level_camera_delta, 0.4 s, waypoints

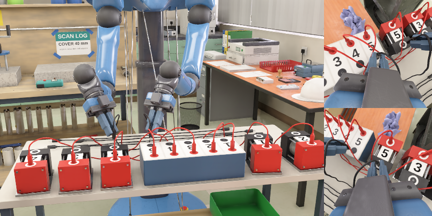R -172 416 1107, 44 77 -46, -72 0 -69, 13. L -38 415 1123, -29 77 -57, -89 -1 45, 13. Base. Camera 1399, 0 29 96, 100 1 0

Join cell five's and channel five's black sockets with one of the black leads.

R500504500500500500487 L500505500500500500487
